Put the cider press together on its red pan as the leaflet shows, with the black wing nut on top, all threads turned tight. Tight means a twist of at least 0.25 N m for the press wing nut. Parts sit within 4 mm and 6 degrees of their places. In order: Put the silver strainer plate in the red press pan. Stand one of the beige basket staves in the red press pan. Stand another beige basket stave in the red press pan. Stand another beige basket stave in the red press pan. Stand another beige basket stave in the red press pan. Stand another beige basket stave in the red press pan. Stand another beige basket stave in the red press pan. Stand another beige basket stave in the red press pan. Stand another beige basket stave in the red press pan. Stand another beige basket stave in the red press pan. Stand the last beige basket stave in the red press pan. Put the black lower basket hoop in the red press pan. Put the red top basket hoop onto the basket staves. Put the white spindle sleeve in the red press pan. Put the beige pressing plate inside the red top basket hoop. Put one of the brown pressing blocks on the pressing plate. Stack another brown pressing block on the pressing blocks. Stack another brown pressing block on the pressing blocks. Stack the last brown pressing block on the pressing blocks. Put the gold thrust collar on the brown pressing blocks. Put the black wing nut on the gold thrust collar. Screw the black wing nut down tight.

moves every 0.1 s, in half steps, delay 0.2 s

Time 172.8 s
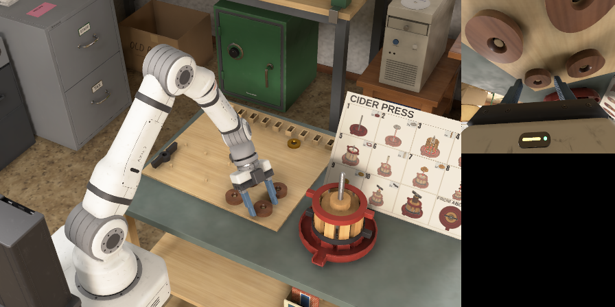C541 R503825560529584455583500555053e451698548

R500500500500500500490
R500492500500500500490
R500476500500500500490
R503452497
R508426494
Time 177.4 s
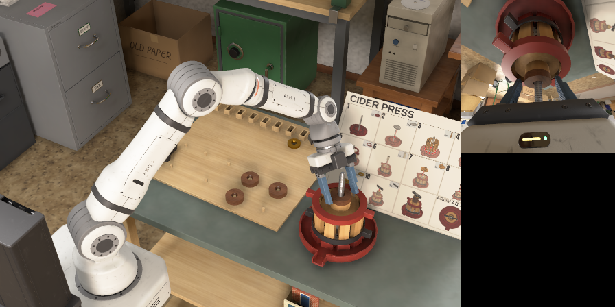C541 R551793536523585452590500544068e466697527

R500492500
R500478500
R494470507502500501500
R484472518505500504500
R467488536512500508500
R448506556520500510500
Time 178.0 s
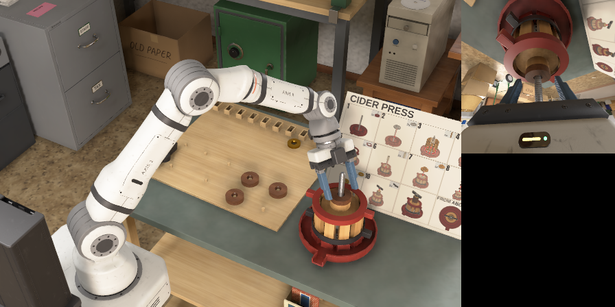C541 R550788537522585453590500544068e464695527

R436522571524498511500
R429534577526498512500
R428540581527500514500
R429544579527500514500
R429546579527498514500
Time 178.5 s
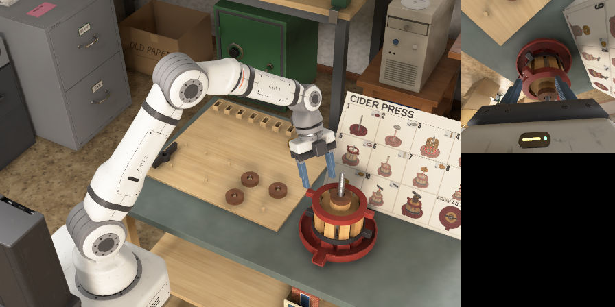C541 R535794554514595471590500544068e458692529

R432552576527498514500
R435558573525500514500
R439566567524500511500
R448570558520498510500
R463570541517498507500
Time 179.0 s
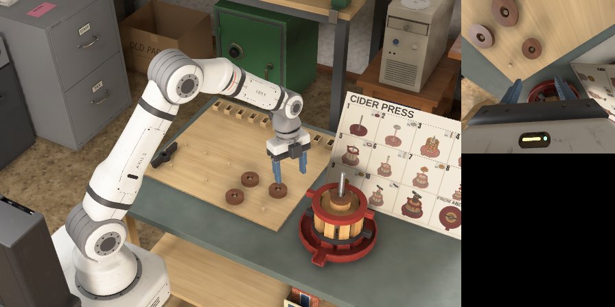C541 R518807573503600492589501545068e456693534

R479562523509500505500
R493542510
R498522501502500501500
hold
hold
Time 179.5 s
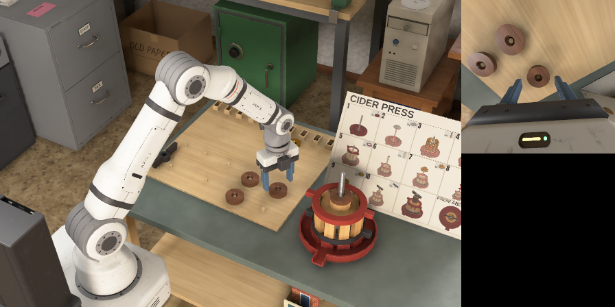C541 R513820579500600499589500546068e459697538

hold
R500514500
R500528500
R500534500
R500528500
hold
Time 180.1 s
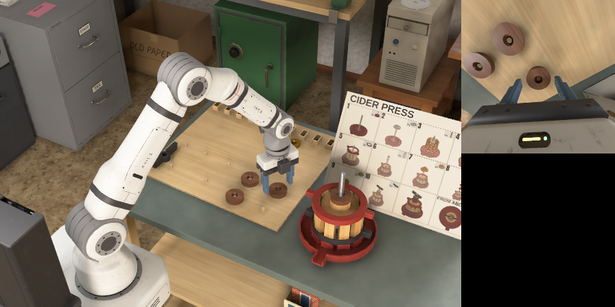C541 R513825579500600500589500546068e461700539

R500506500
hold
hold
R500498500500500500460
R500498500500500500460
R500500500500500500460
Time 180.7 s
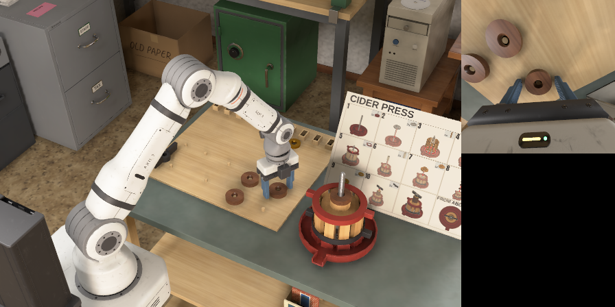C541 R513827579500600500589500546068e462701540

R499500498500500500460
R499500498500500500460
R500500500500500500490
R500492500500500500490
R500478500500500500490
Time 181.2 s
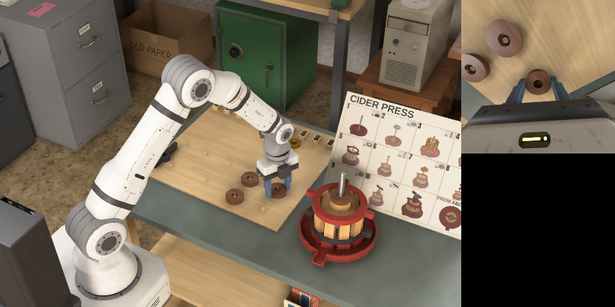C541 R513826579500600500589500546053e462701540

R503452497
R506426493
R515406484
R523400471
R534404462
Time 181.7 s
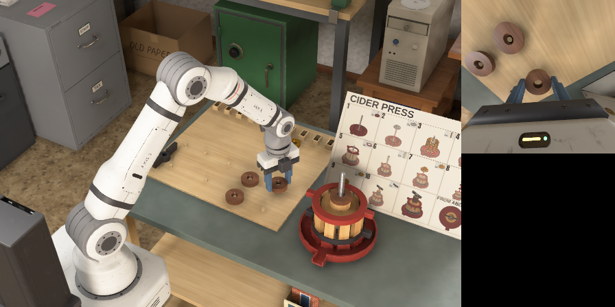C541 R514816578500600500589500546053e457694535

R543410454
R549416448
R552422442500502500500
R555426439
R558430438
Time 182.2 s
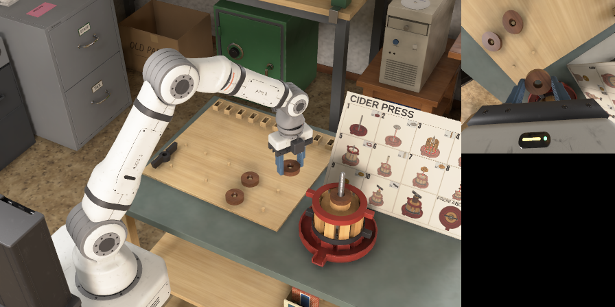C541 R525791566500600500589500545053e454688525

R561432434
R561436433498502499500
R561440433
R561442433
R556454437
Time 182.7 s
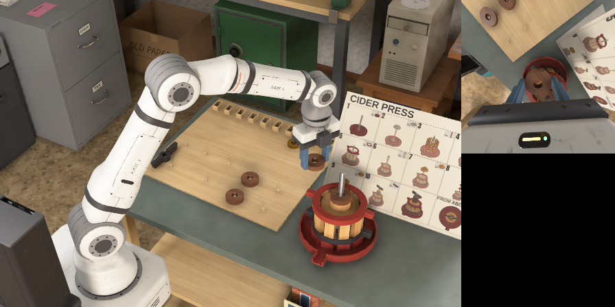C541 R538775551500600500590500544053e457688517

R549472446
R533492464
R518506482
R506512493
hold
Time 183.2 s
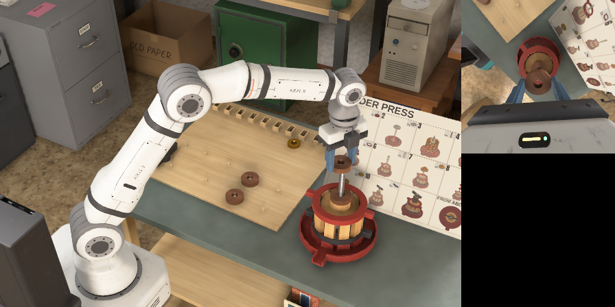C541 R550768538500600500590500544053e463690513

R500502500500502500500
hold
hold
hold
R500506500
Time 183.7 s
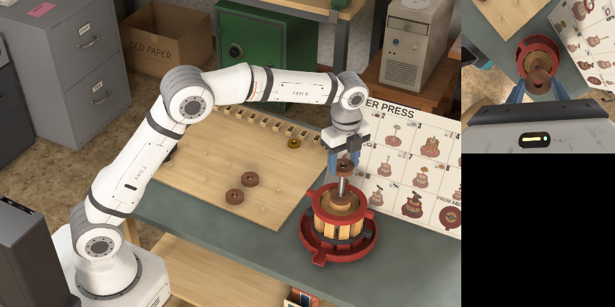C541 R550769538500600500590500544053e463691513

R500514500
R500522500
R500522500
R500522500
R500526500
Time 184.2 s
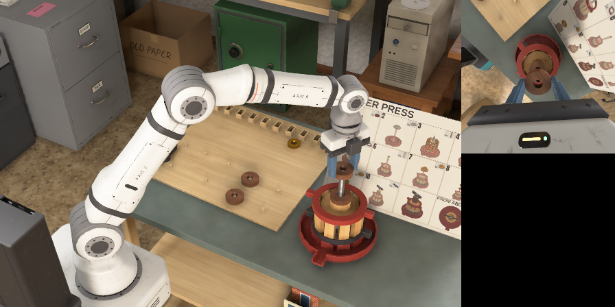C541 R550773538500600500590500544053e464691513

R500540500
R500554500
R500560500
R500558500
R500544500
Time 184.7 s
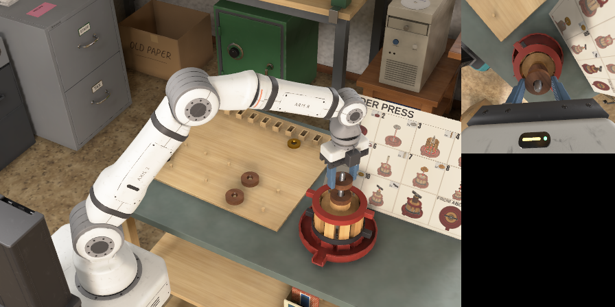C541 R550784538500600500590500544053e466694514

R498528499
R500510500
hold
hold
R501502498500500500515
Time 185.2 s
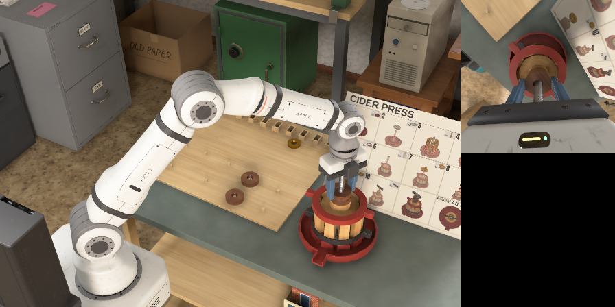C541 R550790538500600500590500544053e468695514

hold
hold
R500500500
hold
hold
R500490500
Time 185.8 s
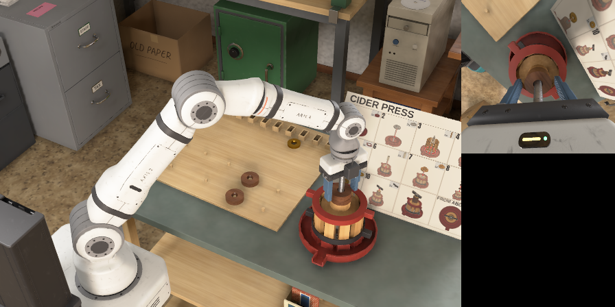C541 R550790538500600500590500544068e468695514

R500474500
R490460505
R471456514
R443472529
R419496543
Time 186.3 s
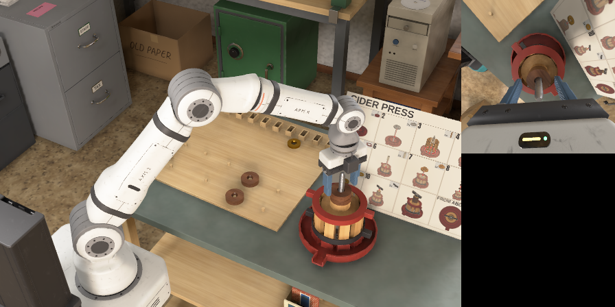C541 R547783540500600500590500544068e465692514

R404520551
R401536552
R402544550
R404548549
R404550549501502502500
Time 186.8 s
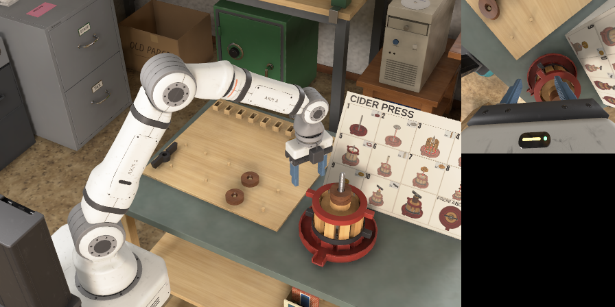C541 R526789551500600499590500544068e452684518

R406552550
R406554550
R406554550500500500500
R407556548
R409560546
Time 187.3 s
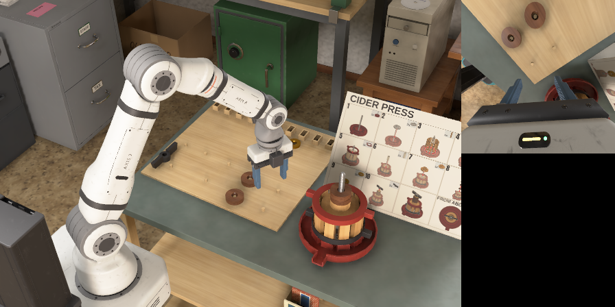C541 R502802563500600499590500543068e444682524

R416562544
R426564539
R446556528
R473540515
R491522504
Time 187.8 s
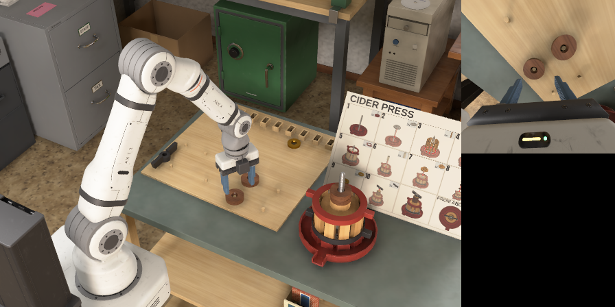C541 R482817574500600499590500543068e442685534

hold
hold
R500500500
hold
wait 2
R500514500
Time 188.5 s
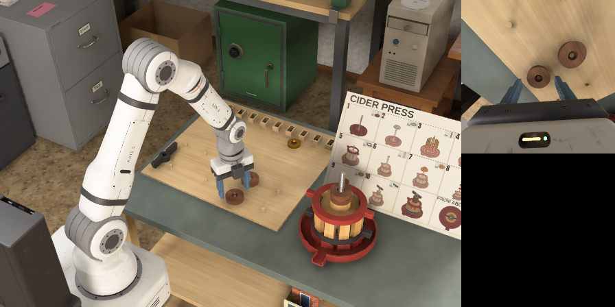C541 R481820574500600499590500543068e443686535

R502528501
R502534501
R500526500
R498514499
hold
hold
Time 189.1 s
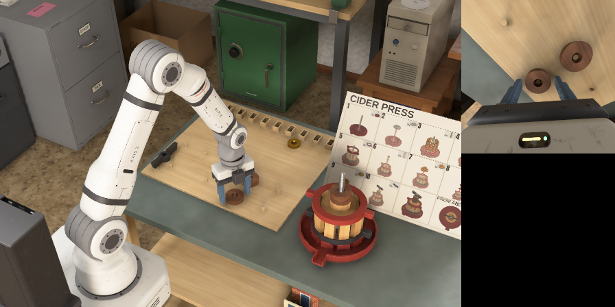C541 R481826574500600499590500543068e446689539

hold
R500500500500500500460
R500500500500500500460
R500500500500500500460
R500500500500500500460
R500500500500500500460
R500500500500500500490
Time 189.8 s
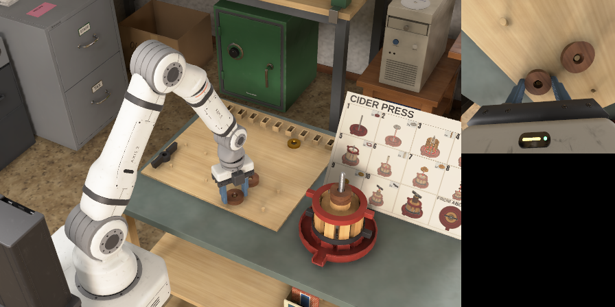C541 R481827574500600499590500543053e446690539

R500490500500500500490
R500476500500500500490
R510458495
R525442486
R545432476
R562426466
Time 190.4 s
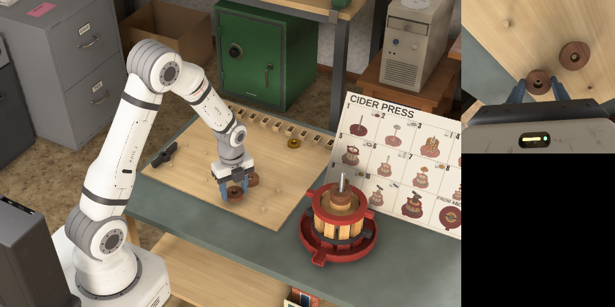C541 R482821574500600500590500543053e444686534

R574426459
R581426459
R581430457
R581432457
R582434455
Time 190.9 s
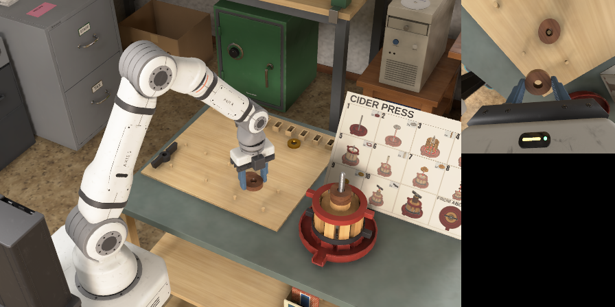C541 R499803565500600500590500543053e444682523

R584434456
R584434456
R584436456
R584436456500498500500
R584436456
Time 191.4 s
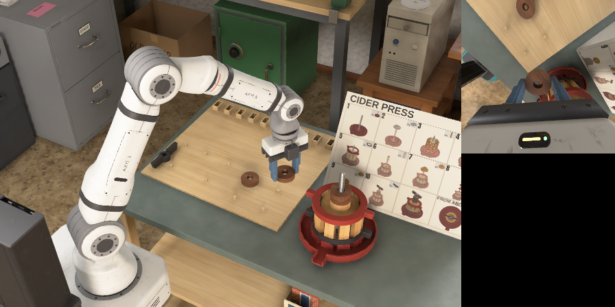C541 R520786554499600500590501543053e448682517

R586438456
R586440454
R581452457
R569468462
R549488475
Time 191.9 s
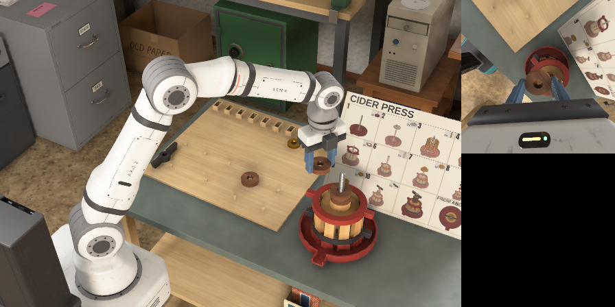C541 R542770542499600500590501544053e458687513

R527504487
R510512495
hold
hold
hold
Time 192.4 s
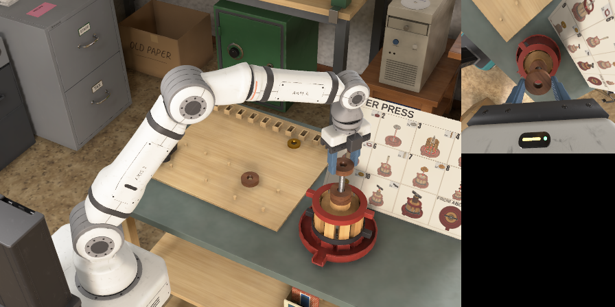C541 R550769538499600500590501544053e463691513

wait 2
R499508502
R501516502
R501524502
R500524500
R498528499
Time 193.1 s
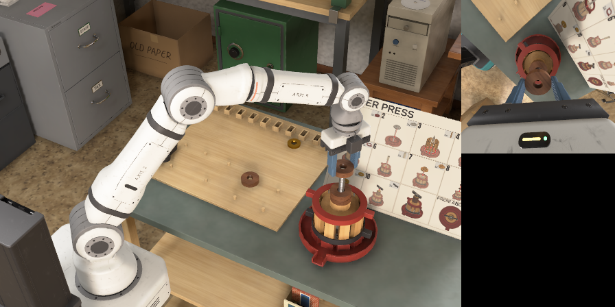C541 R550771538499600500590500544053e464691513

R500534500
R500548500
R500558500
R500550500
R500532500
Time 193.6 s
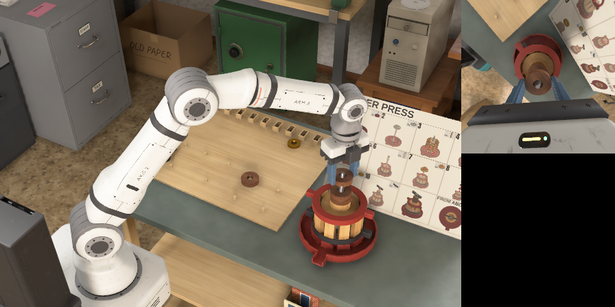C541 R550780538499600500590501543053e466693514

R501514498
hold
hold
hold
R500500500498500499515
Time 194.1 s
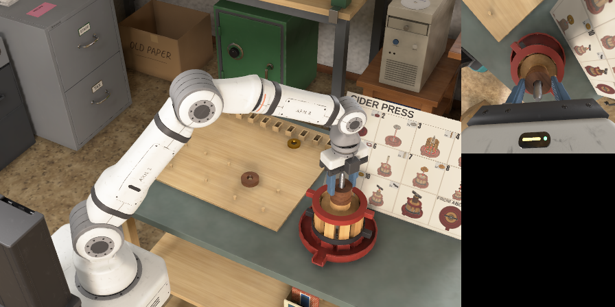C541 R550786538500600500590500544053e467694514

hold
hold
hold
R500492500
R500478500
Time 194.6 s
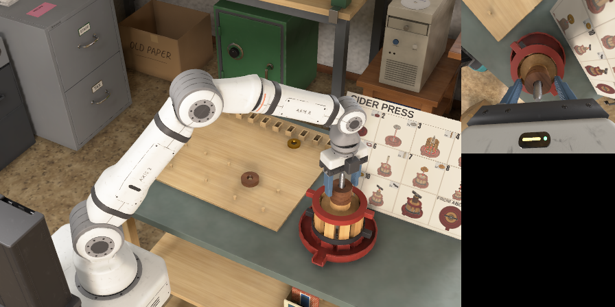C541 R550786538500600499590500544068e467694514

R492464506
R481456515
R463468535
R444490555502498501500
R430516567
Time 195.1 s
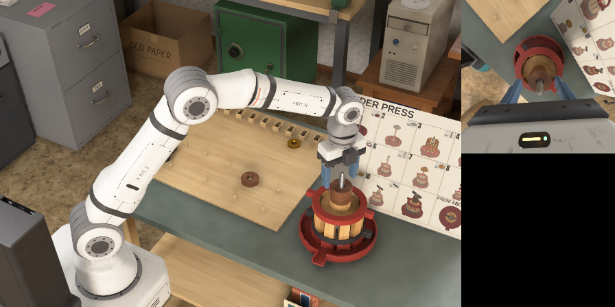C541 R545779543500600499590500544068e463691515

R425532570
R425542570
R426548568
R428548567
R428550567
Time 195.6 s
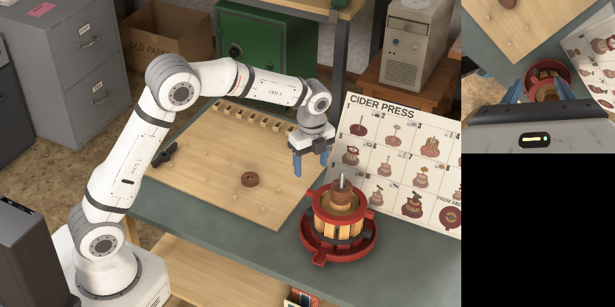C541 R529787558500600500590500544068e454687521

R428552567500498500500
R428554567
R431552565
R431554565
R431556563
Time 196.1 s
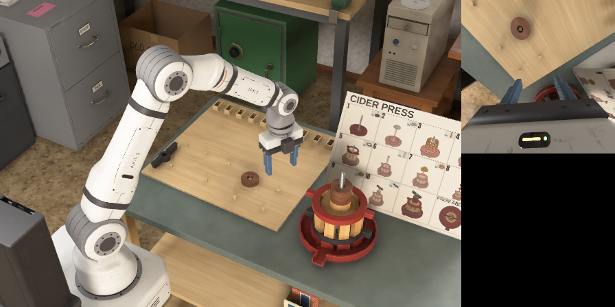C541 R509801576500600499589500545068e450688530

R431560563
R439560557
R448560549
R465552534
R480536517
